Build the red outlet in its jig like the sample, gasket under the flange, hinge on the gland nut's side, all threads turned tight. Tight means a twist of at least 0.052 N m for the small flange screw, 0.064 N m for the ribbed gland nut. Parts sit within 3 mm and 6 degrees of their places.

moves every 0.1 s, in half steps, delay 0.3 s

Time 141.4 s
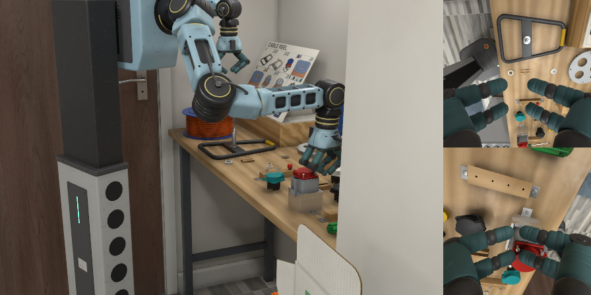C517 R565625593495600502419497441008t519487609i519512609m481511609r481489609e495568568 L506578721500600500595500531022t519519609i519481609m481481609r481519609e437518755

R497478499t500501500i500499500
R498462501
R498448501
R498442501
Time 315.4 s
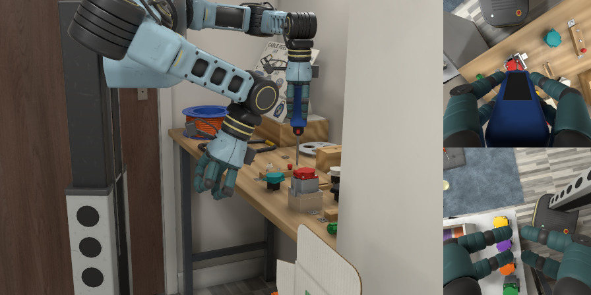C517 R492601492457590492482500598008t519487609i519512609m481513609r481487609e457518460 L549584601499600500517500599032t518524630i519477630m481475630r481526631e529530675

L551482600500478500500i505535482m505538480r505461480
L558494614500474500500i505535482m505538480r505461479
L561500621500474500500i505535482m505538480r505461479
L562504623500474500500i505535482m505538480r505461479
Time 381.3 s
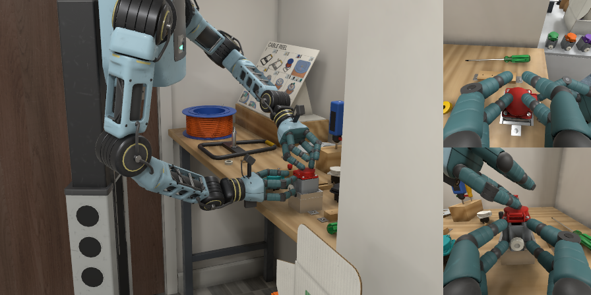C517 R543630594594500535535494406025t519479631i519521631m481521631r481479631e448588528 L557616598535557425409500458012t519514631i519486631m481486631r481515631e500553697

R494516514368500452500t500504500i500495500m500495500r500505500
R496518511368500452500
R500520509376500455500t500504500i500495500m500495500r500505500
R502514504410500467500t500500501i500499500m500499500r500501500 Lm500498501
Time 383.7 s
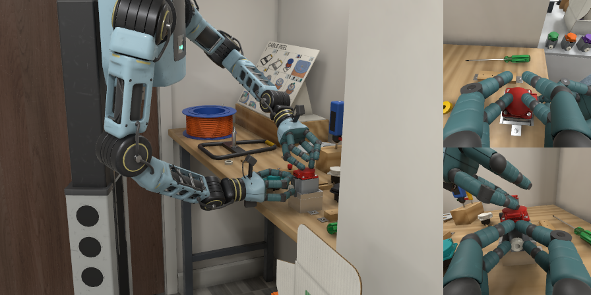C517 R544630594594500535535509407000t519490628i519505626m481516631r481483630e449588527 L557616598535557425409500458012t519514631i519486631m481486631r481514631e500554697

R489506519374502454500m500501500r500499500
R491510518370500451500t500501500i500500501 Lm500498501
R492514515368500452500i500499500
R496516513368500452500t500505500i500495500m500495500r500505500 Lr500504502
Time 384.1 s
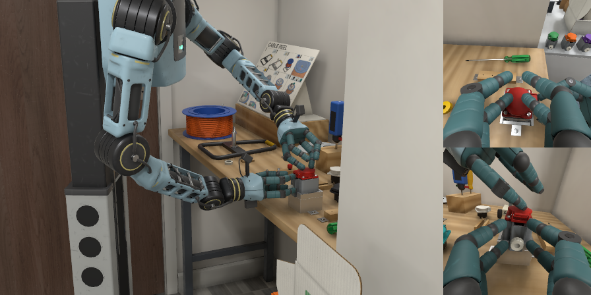C517 R543630595594500535534477409027t519478631i519521631m481521631r481478631e447588529 L557616598535557425409500458012t519514631i519486631m481487631r481515631e500554697

R496520511369500454500i500495500 Lm500497501
R500518509383500458500t500505500i500495500m500495500r500505500e503496532
R502508504448500481500t500501500i500499500m500498500r500502500e504500512
R504496498521500507500t500504498i500492497m500492497r500509497
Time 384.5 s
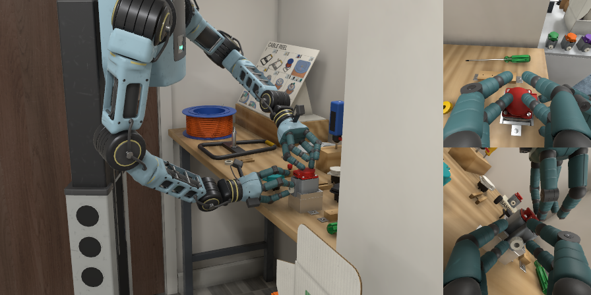C517 R542632597594500535522423441024t519480631i519521631m481521631r481479631e445587536 L557616598535557425409500458012t519514631i519486631m481487631r481515631e500554697

R505486493584500529500t500509496i500485493m500483493r500517493
R506482490616500542500t500512495i500480491m500479490r500521490
R506484486626500546500m500479490r500522490
R507486483630500549500t500504498i500492496m500480491r500520491
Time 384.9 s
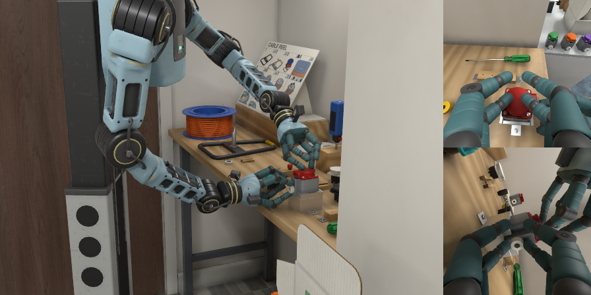C517 R542634598594500535509403476015t519484631i519516631m481517631r481482631e445587539 L557616598535557425409500458012t519514631i519486631m481486631r481514631e500554697

R508488480632500548500t500498501i500502501m500489496r500512496
R510492479632500548500t500495502i500507503m500494498r500506498 Lr500505502
R509496478632500548500t500494503i500509504m500497499r500504499
R507500479625500544500t500492503i500512504m500501500r500499500
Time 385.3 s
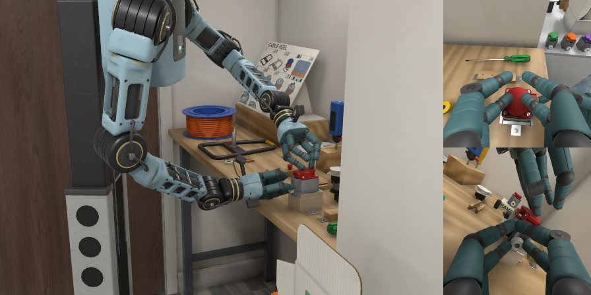C517 R543631596594500535530448420000t519492627i519504626m481515630r481484630e446588534 L557616598535557425409500458012t519514631i519486631m481486631r481514631e500554697

R505502484593500534500t500491502i500512503m500504500r500496500
Ri500510502m500504500
Ri500506501m500504500r500496500
Rm500502500r500498500
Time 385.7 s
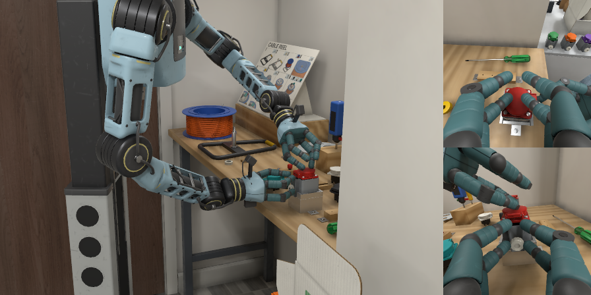C517 R544630593594500535534517408013t519484631i519513630m481517631r481482631e449589527 L557616598535557425409500458012t519514631i519486631m481486631r481514631e500554697

hold
hold
R497500504461500486500
R494500510425500471500
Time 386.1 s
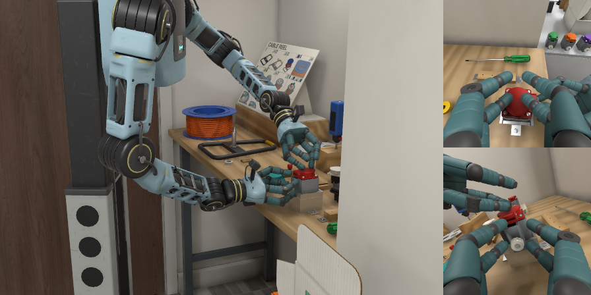C517 R544630593594500535533534412025t519479631i519521631m481521631r481478631e450589525 L557616598535557425409500458012t519514631i519486631m481486631r481514631e500554697

R490502516392500460500
R493502517384500458500t500505500i500495500m500496500r500505500
R497502513410500467500
R502502508t500505500m500496500
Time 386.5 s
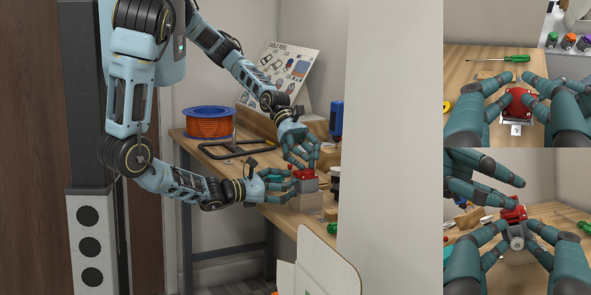C517 R544630593594500535535512407025t519479631i519521631m481521631r481478631e450589526 L557616598535557425409500458012t519514631i519486631m481486631r481514631e500554697

Rt500505500i500495500m500496500r500505500
Ri500496500m500498500r500499500
Rt500505498i500492497m500492497r500508497
Rt500510495i500484493m500482493r500518493
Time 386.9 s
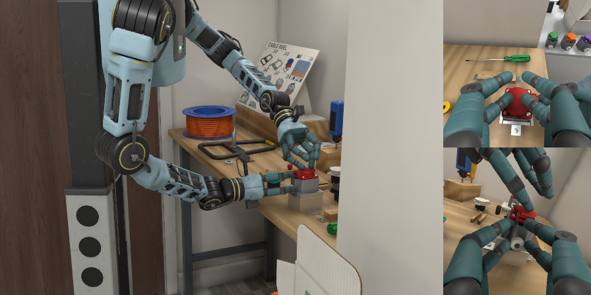C517 R543631596594500535533464412016t519484631i519516631m481518631r481482631e447588531 L557616598535557425409500458012t519514631i519486631m481486631r481514631e500554697

Rt500513493i500480489m500477489r500524489
R502500499503500501500t500510495i500485492m500478490r500522490 Lr500506503
R501500497511500504500t500504498i500494496m500483492r500518492
R503500496519500506500t500497501i500504501m500493497r500508497
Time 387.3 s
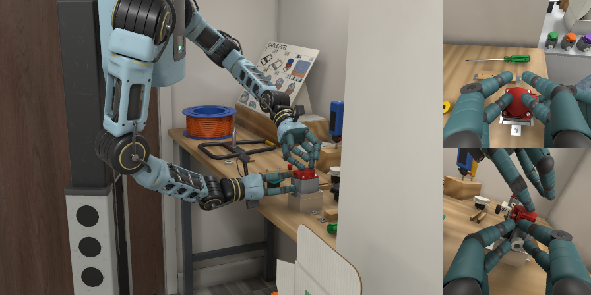C517 R543631596594500535532463413000t519492628i519506628m481516630r481484631e447588531 L557616598535557425409500458012t519514631i519486631m481486631r481514631e500554697

R502498495525500510500t500493502i500508503m500497499r500503499 Lm500498501r500506502
R504498494530500511500i500508503
R504498494531500513500t500499501i500502501m500492498r500508498
R504500494533500512500t500509496i500488494m500481492r500519492
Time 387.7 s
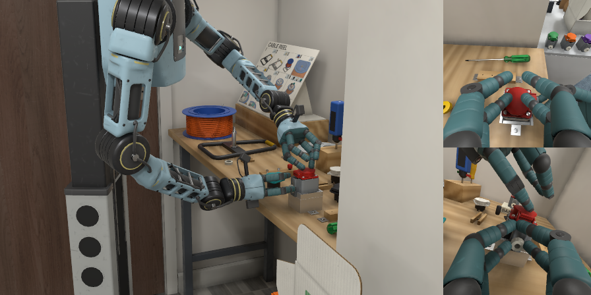C517 R543631596594500535533468411000t519492628i519506627m481517630r481484631e447588531 L557616598535557425409500458012t519514631i519486631m481485631r481514631e500554697

R504500494532500511500t500517492i500475486m500470484r500530484 Lm500499501
R504500494532500511500t500517491i500475484m500467481r500533481
R503500492532500511500t500510495i500485491m500472485r500528485
R501500493530500511500t500503499i500494497m500481492r500519492
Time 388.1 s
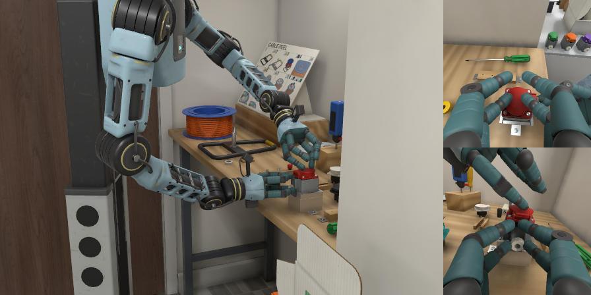C517 R544630595594500535535485407000t519492628i519506627m481516630r481484631e448588530 L557616598535557425409500458012t519514631i519486631m481486631r481514631e500554697

R502500495522500509500t500497501i500504501m500490496r500510496
Rt500492503i500510504m500497500r500503500
Ri500510503m500497499r500503499 Lm500498500r500506501
Rt500498501i500503501m500492498r500508497
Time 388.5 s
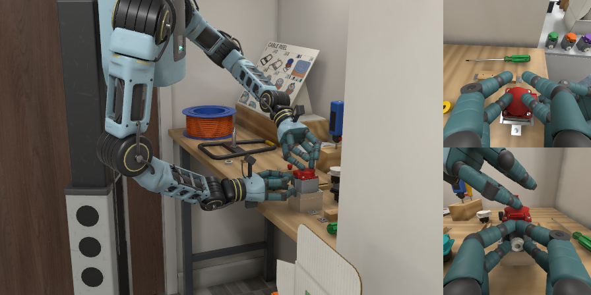C517 R544630594594500535535503406000t519493628i519504626m481516630r481484630e449589528 L557616598535557425409500458012t519514631i519486631m481486632r481514631e500554697

Rt500509496i500487494m500480492r500520491
Rt500518491i500474485m500469483r500531483
Rt500518490i500474484m500467480r500533480
R501500497504500500500t500511494i500484490m500470483r500530483 Lr500505502
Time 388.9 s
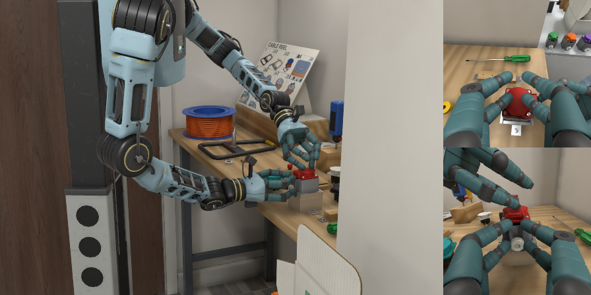C517 R544630594594500535535507407008t519487630i519512629m481517631r481484631e449589527 L557616598535557425409500458012t519514631i519486631m481486631r481514631e500554697

R501500497513500503500t500504498i500493496m500479490r500521490
R502500495520500508500t500498501i500503501m500488496r500512496
R502502495525500510500t500492503i500511504m500498499r500503499
R502502495522500509500t500492503i500511504
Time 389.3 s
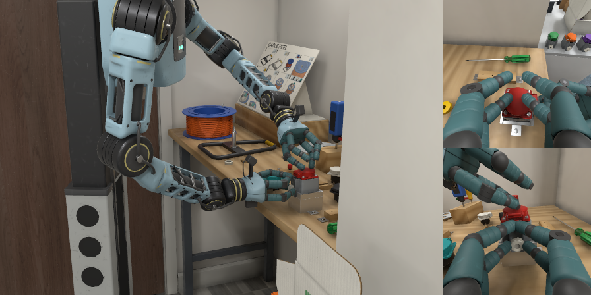C517 R544630594594500535535507407000t519493627i519503625m481516630r481485630e449589527 L557616598535557425409500458012t519514631i519486631m481486631r481515631e500554697

R501500497516500505500t500497502i500505502m500493498r500507498
R501500497t500509496i500487494m500480491r500521491
Rt500520490i500473484m500468482r500533482
Rt500520489i500472482m500465479r500535478
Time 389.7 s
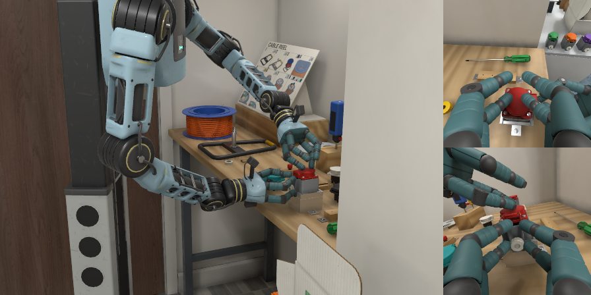C517 R544630593594500535534519408007t519487629i519511628m481517631r481483631e450589526 L557616598535557425409500458012t519514631i519486631m481486631r481514631e500554697

Rt500512494i500482489m500468482r500532482 Lm500498501
Rt500505497i500492495m500476488r500524488 Lr500505503
Rt500499500i500501500m500486494r500515494
R501502497508500503500t500492503i500510504m500495499r500505499
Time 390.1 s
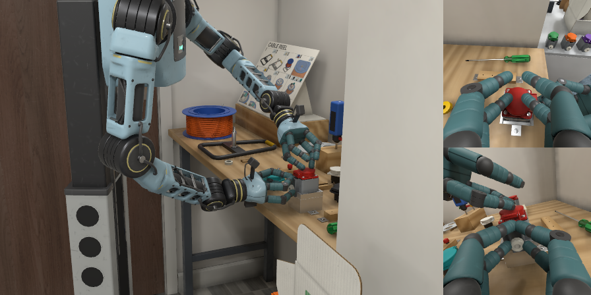C517 R544630593594500535534522409000t519493627i519503625m481516630r481485630e450589526 L557616598535557425409500458012t519514631i519486631m481486631r481514631e500554697

R500502496516500505500t500492503i500512504m500497499r500503499 Lm500499501r500505502
R502502495522500509500t500497502i500505503m500493498r500507498
R502502495525500510500t500510496i500487494m500478491r500522490
R503502496520500508500t500520490i500472483m500466481r500534480
Rt500519489i500472481m500465478r500536477
R501500497t500511494i500483489m500468482r500532481
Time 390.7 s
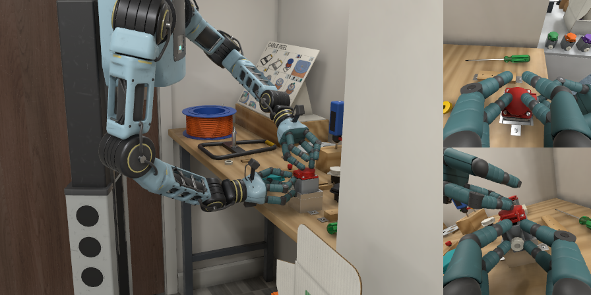C517 R544631593594500535534529410010t519486630i519513628m481517631r481483631e451589526 L557616598535557425409500458012t519514631i519486631m481486631r481514631e500554697

Rt500505497i500492495m500477488r500524488
Rt500498501i500501500m500486494r500515494
Rt500492503i500510504m500496498r500505498
Rt500491503i500512504m500497499r500503499
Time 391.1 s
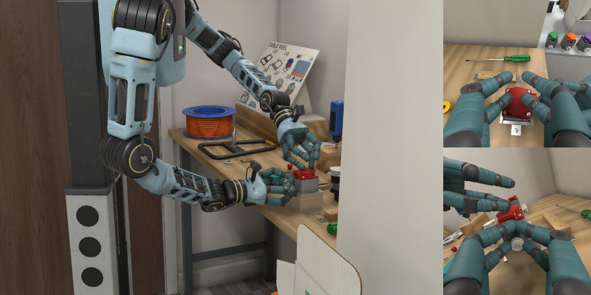C517 R545631593594500535533537413000t519493626i519503625m481515630r481485630e451589525 L557616598535557425409500458012t519514631i519486631m481486631r481514631e500554697

Rt500493503i500510504m500497499r500503499 Lm500499500
Rt500495502i500508503m500499500r500501500
Rt500494501i500508502m500503500r500497500 Lr500505501
Rt500494501i500508502m500504500r500496500
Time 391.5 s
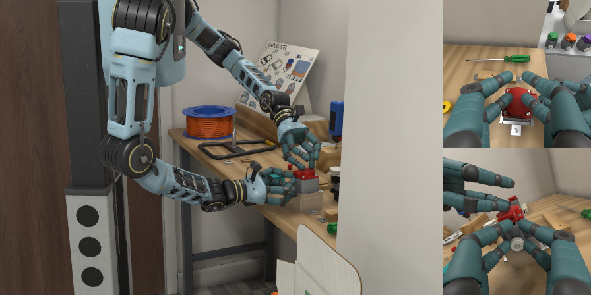C517 R545631593594500535533537413010t519485629i519512628m481517631r481483631e451589525 L557616598535557425409500458012t519514631i519486631m481486631r481514631e500554697

Ri500505501
Rt500498500
R499500498
R496500497
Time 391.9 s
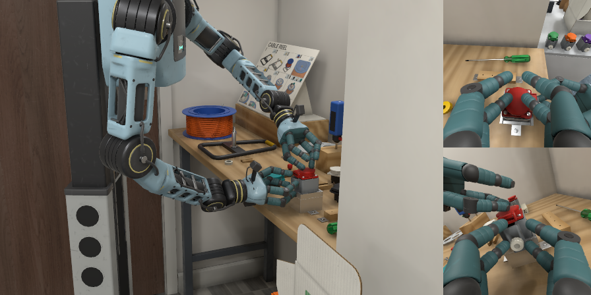C517 R545631592594500535533537413023t519480631i519519630m481519631r481481631e451589525 L557616598535557425409500458012t519514631i519486631m481486631r481514631e500554697

R494500496t500501500
Ri500499500
hold
hold
hold
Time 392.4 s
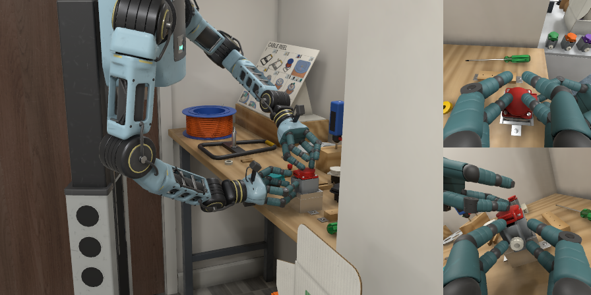C517 R544631592594500535533537413027t519478631i519522631m481521631r481479631e451589525 L557616598535557425409500458012t519514631i519486631m481486631r481514631e500554697

R498498505461500486500 Lr500504502
R495498512423500472500
R491500518387500458500
R489502519374500454500
R491506518368500452500
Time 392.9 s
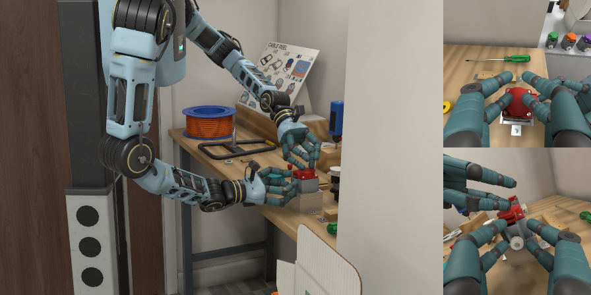C517 R544631593594500535534529411026t519479631i519521631m481521631r481479631e450589525 L557616598535557425409500458012t519514631i519486631m481486631r481514631e500554697

R493508517367500451500
R495512516367500451500
R496516513367500451500t500505500i500496500m500496500r500505500
R497520513368500452500
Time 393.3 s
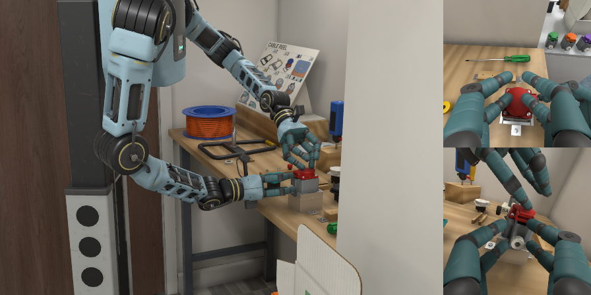C517 R543631596594500535532461414025t519479631i519521631m481521631r481479631e447588531 L557616598535557425409500458012t519514631i519486631m481486631r481514631e500554697

R500520509380500458500i500496500
R502508504445500481500t500504500i500496500m500496500r500504500
R504496498520500508500t500502499i500497499m500496499r500504499 Lm500500501
R504486494582500530500t500507497i500489495m500487495r500512495
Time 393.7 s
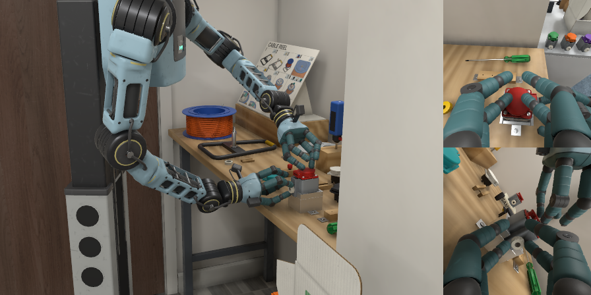C517 R542633598594500535514409462019t519483631i519518631m481519631r481482631e445587537 L557616598535557425409500458012t519514631i519486631m481486631r481514631e500554697

R506482490616500542500t500512494i500481491m500479490r500521490
R506482486626500546500t500511495m500478490r500521490
R507486483632500548500i500489495m500480491r500520491
R508488480632500548500t500502500i500497499m500484494r500516494
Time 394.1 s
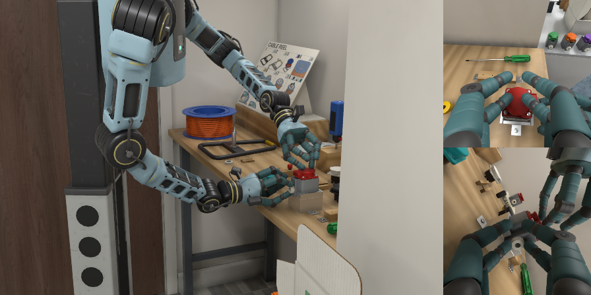C517 R542633598594500535516411457007t519488629i519511629m481517630r481484630e445587539 L557616598535557425409500458012t519514631i519486631m481486631r481514631e500554697

R509492478632500548500t500498501i500502501m500489496r500511496
R509496478632500548500t500495502i500506502m500493498r500507497 Lm500499500
R510500479620500542500t500491503i500512504m500499500r500500499
R504500489555500519500t500488503i500515504m500504501r500495500
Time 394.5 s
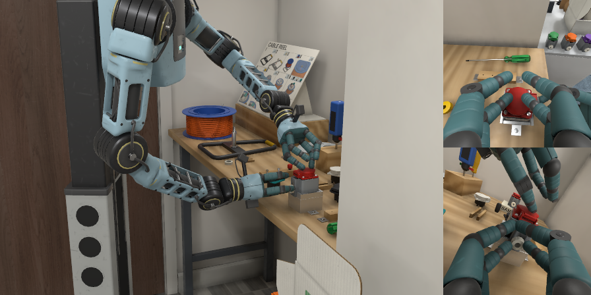C517 R543631596594500535533464413000t519492628i519505626m481516630r481485630e446588532 L557616598535557425409500458012t519514631i519486631m481486631r481514631e500554697

R498500501480500492500t500491502m500505501r500495501e500500500 Lr500504502
R493500513417500468500i500507502m500505501r500495501
R491502518384500458500r500497501
R491506518374500454500m500501500r500499500
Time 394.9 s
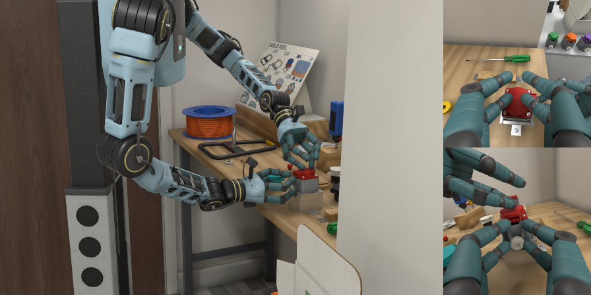C517 R544631593594500535534519408018t519482631i519516630m481518630r481482630e449589527 L557616598535557425409500458012t519514631i519486631m481486631r481514631e500554697

R491510518371500453500
R494514514370500451500
R496516513368500452500t500505500i500495500m500495500r500505500
R498520510368500452500
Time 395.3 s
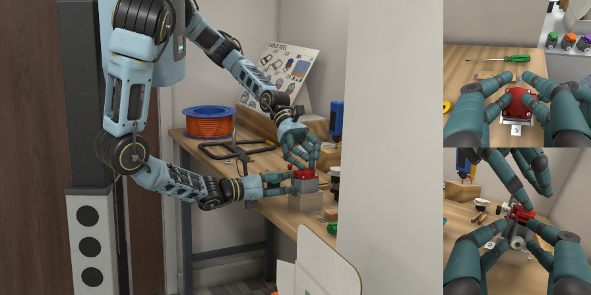C517 R543631596594500535532459414025t519479631i519521631m481521631r481479631e447588530 L557616598535557425409500458012t519514631i519486631m481486631r481514631e500554697

R500518509382500457500t500505500i500495500
R502508504446500482500t500501500i500499500m500499500r500501500
R502496499522500509500t500504498i500493497m500492497r500507497 Lm500501500
R505486493583500532500t500508496i500486494m500485494r500514494
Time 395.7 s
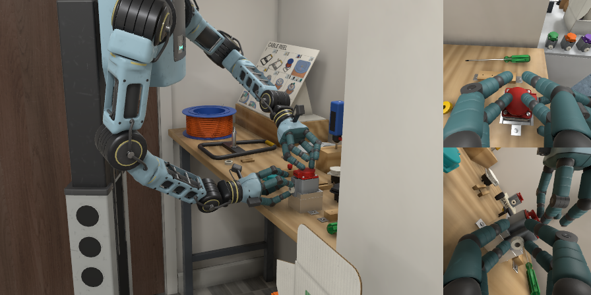C517 R542633598594500535514408462018t519483631i519517631m481518631r481482631e445587537 L557616598535557425409500458012t519514631i519486631m481486631r481514631e500554697

R505484488616500542500t500512495i500481492m500480492r500519492 Lr500505501
R506484486626500546500t500510496i500484492m500479491r500520491
R507486483632500548500i500491496
R509490482632500548500t500499500i500501500m500489495r500511496
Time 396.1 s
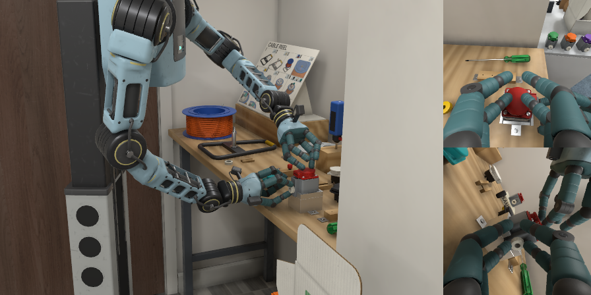C517 R542633598594500535516411457003t519489629i519509628m481517630r481484630e445587538 L557616598535557425409500458012t519514631i519486631m481486631r481514631e500554697

R512492480634500549500t500496502i500505503m500496499r500503500
R514496479633500547500t500494502i500508503m500501501r500498501
R514498479628500545500t500491502i500512503m500506502r500493502
R512500485595500533500t500490502i500513503m500509503r500490503
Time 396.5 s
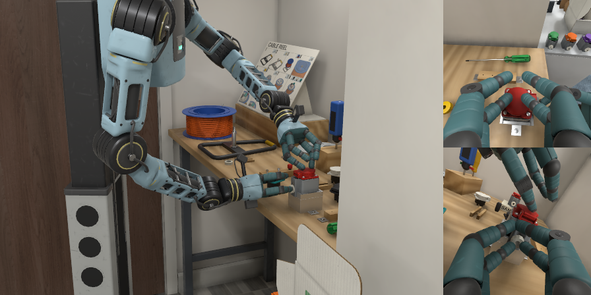C517 R542631595594500535533463413000t519491628i519505627m481511628r481490628e446588532 L557616598535557426409501458012t519514631i519486631m481486631r481514631e500554697

Rm500511503r500489503
Ri500506501m500510502r500489503 Lr500505502
Rm500505501r500490503
R502500499503500501500m500501500r500496501 Lm500501500
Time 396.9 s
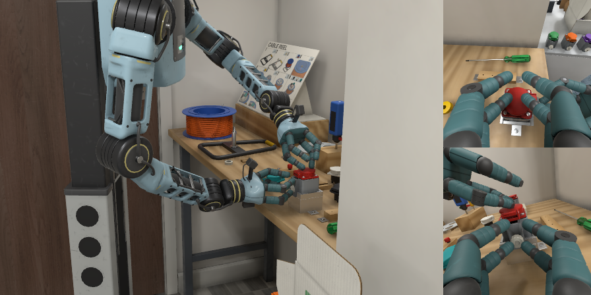C517 R543631593594500535534523409015t519483630i519515630m481514629r481488628e449589526 L557616598535557426409501458012t519514631i519486631m481486631r481514631e500554697

Rr500500501
Rr500502499
R500500500495500498500
R496498504461500486500 Lr500504502
R491498509426500473500r500501500
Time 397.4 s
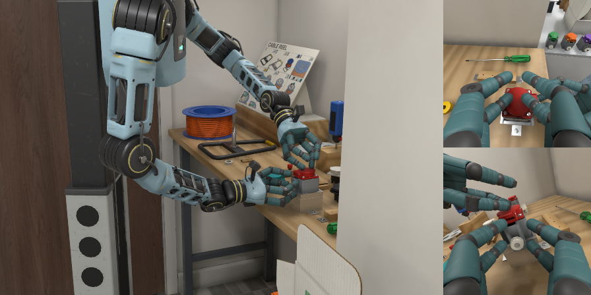C517 R544631592594500535533534412025t519479631i519521631m481522631r481477632e451589525 L557616598535557425409500458012t519514631i519486631m481486631r481514631e500554697

R489500514395500461500
R491502518384500458500t500504500i500496500m500495500r500505500
R496502513411500466500
R502502508445500481500t500504500i500496500m500495500r500505500
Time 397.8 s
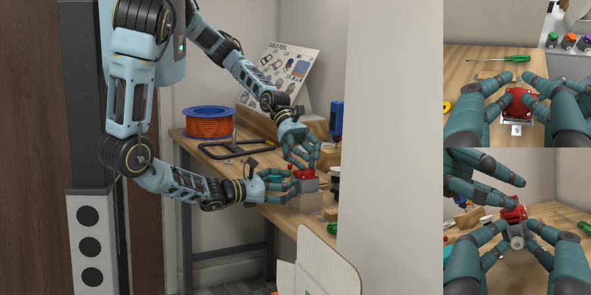C517 R544631593594500535535512407025t519479631i519521631m481522631r481479631e450589526 L557616598535557425409500458012t519514631i519486631m481486631r481514631e500554697

R504500504t500504500i500496500m500495500r500505500
Rt500504500i500496500m500499500r500500501 Lm500500499
Rt500501500m500496499r500504499
R502500499t500507497i500488495m500485494r500515494
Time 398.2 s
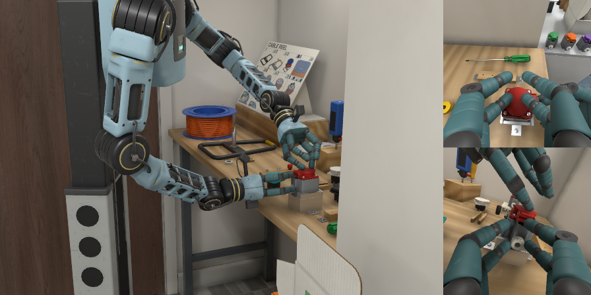C517 R543631596594500535533464413017t519483631i519517631m481518631r481483631e447588531 L557616598535557425409500458012t519514631i519486631m481486631r481514631e500554697

Rt500513493i500479489m500475488r500525488
R501500497503500501500t500514493i500478488m500473486r500527486 Lm500500501
R501500497511500504500i500486492m500474487r500525487
R500498496519500506500t500501500i500497499m500482493r500517493
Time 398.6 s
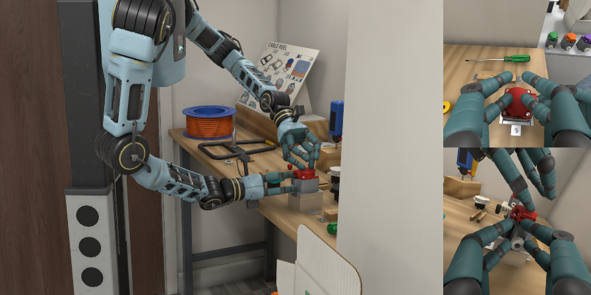C517 R543631596594500535532462413005t519488629i519510629m481517631r481484631e447588532 L557616598535557425409500458012t519514631i519486631m481486630r481513631e500554697

R502498495527500509500t500495503i500507503m500492498r500507498 Lr500505502
R502498495530500511500t500493503i500510504m500496499r500504499
R502498495533500512500 Lr500505502
R504500494533500512500t500502499i500497499m500486495r500513495 Lm500499500
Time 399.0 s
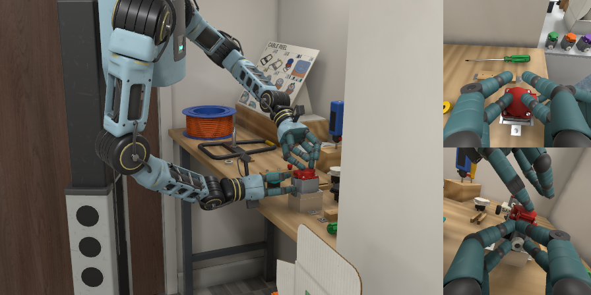C517 R544631596594500535533468411000t519492628i519504626m481516631r481484631e447588531 L557616598535557425409500458012t519514631i519486631m481486631r481514631e500554697

R503500492533500512500t500510495i500485492m500477489r500522489
R503500492532500511500t500515493i500478488m500471485r500528485
R503500492532500511500i500483490 Lr500506502
R501502493530500511500t500505497i500491495m500476488r500524488
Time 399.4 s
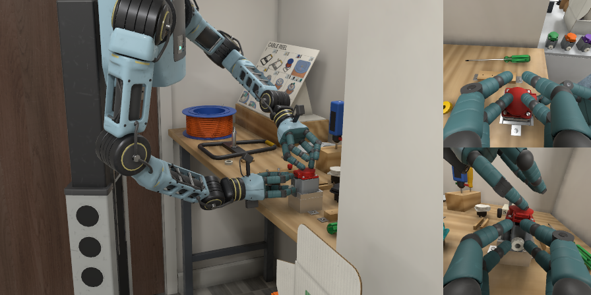C517 R544630595594500535534483408008t519487630i519512629m481517631r481484631e448588530 L557616598535557425409500458012t519514631i519486631m481486631r481514631e500554697

R502502495522500509500t500499500i500501500m500485494r500514494
Rt500492503i500510504m500495499r500504499
Ri500511504m500496499 Lm500499501
Rt500497501i500504502m500491497r500509497
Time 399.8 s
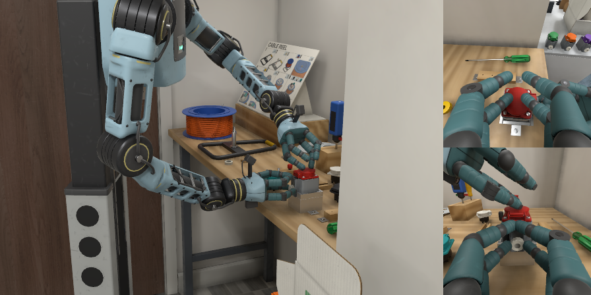C517 R544630594594500535535501406000t519493627i519503626m481516631r481484631e449589528 L557616598535557425409500458012t519514631i519486631m481486631r481514631e500554697

Rt500509496i500488494m500479490r500522490
Rt500518491i500475485m500468482r500532482
Rt500518491i500474484m500465479r500535479 Lm500498501
R499500498505500502500t500510495i500484490m500468482r500532482
